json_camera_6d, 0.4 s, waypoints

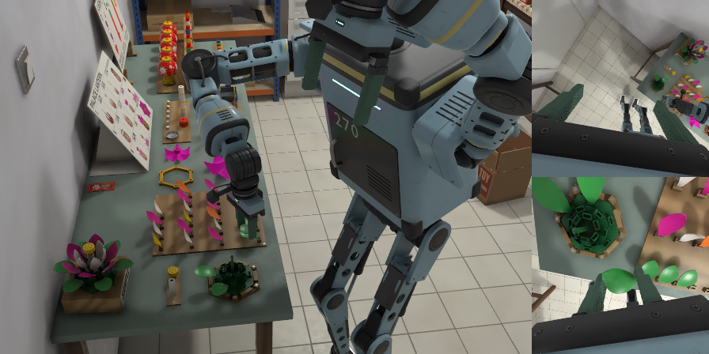R -50 137 1476, 2 81 58, -56 -47 68, 44. L 97 -112 790, -18 86 48, -52 -50 69, 110. Base. Camera 1084, 0 -81 -59
{"right": {"position": [-0.050, 0.137, 1.476], "rotation": [-0.828, 0.341, -0.445, -0.560, -0.471, 0.681], "gripper": 0.044}, "left": {"position": [0.097, -0.112, 0.790], "rotation": [-0.833, 0.127, -0.538, -0.522, -0.500, 0.691], "gripper": 0.110}, "base": [0.000, 0.000, 0.000]}

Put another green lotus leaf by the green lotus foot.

{"right": {"position": [-0.040, 0.219, 1.386], "rotation": [-0.258, 0.570, -0.780, -0.965, -0.124, 0.229], "gripper": 0.034}, "left": {"position": [0.097, -0.111, 0.790], "rotation": [-0.833, 0.127, -0.538, -0.522, -0.501, 0.690], "gripper": 0.110}, "base": [0.000, 0.000, 0.000]}
